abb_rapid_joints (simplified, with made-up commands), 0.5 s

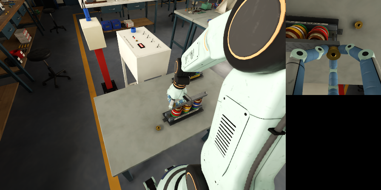R joints 23 8 125 5 40 -90, 331 -142 168, 0 0 -100, 44 90 0, 22, tips 0 -19 146, 16 10 146, -16 9 146. Torso joints 282. Base. Camera 43 177 709, 59 -27 -76, -42 -91 0
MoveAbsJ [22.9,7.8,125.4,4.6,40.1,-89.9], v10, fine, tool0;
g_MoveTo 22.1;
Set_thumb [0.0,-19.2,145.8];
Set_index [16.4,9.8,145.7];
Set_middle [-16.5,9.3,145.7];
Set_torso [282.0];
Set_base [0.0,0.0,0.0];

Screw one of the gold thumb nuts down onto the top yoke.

MoveAbsJ [23.0,7.8,125.3,4.8,40.6,-26.3], v10, fine, tool0;
g_MoveTo 7.2;
Set_thumb [0.0,-6.7,139.9];
Set_index [1.8,1.4,137.7];
Set_middle [-0.4,-0.4,136.8];
